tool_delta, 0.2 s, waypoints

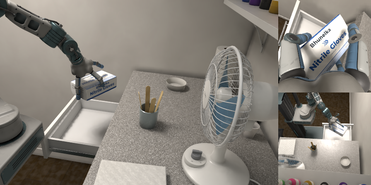R -210 514 1012, 27 85 45, 87 -1 -50, 115, tips 0 -65 157, 98 0 156, 0 68 158, -112 0 147. Camera 844, 3 49 87, 100 -7 0

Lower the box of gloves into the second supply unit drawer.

R472496548510499485485t500520498i500500500m500467497r506500504
